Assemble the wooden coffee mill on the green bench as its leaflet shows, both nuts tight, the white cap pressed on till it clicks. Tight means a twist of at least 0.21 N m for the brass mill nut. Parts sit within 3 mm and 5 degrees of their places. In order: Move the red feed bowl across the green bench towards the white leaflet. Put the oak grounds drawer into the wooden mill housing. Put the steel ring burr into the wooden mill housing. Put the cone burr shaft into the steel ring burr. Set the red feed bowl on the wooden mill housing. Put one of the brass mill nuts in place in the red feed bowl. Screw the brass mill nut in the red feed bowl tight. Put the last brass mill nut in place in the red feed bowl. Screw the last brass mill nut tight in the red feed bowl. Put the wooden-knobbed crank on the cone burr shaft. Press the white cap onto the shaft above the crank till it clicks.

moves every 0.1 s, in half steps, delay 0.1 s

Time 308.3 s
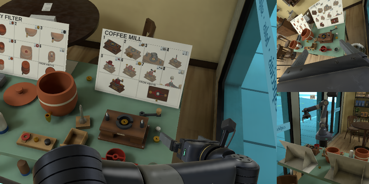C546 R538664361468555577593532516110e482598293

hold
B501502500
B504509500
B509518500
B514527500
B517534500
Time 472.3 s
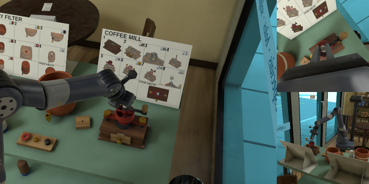C546 R499709432525587542586500449021e427620357

hold
R497498499
hold
hold
hold
R499482498
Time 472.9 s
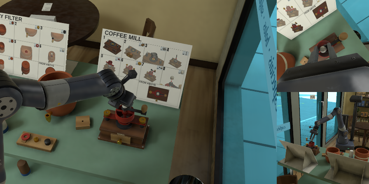C546 R499708432525587542586500449032e427620357

R499462498500500500504
R504442494
R512430485498500501519
R529432467
R545440451500500500520
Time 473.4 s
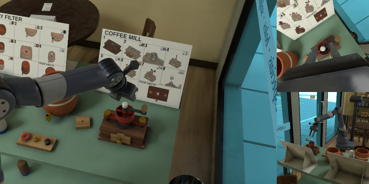C546 R501695430525588542586500449049e424618354

R552452447
R548460450500500500511
R537472460
R524482473
R513490487
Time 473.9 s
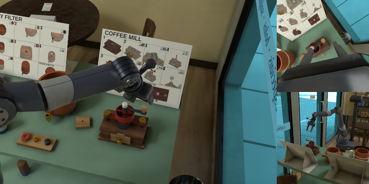C546 R513684417524588542586501449070e427618349

hold
hold
hold
hold
hold
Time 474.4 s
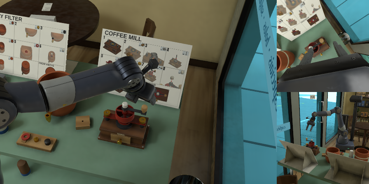C546 R514683416524588542586500449070e427618349

R498500501
hold
hold
hold
hold
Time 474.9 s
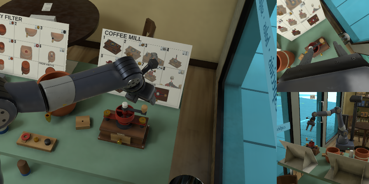C546 R514684416524588542586500449070e427618349

done
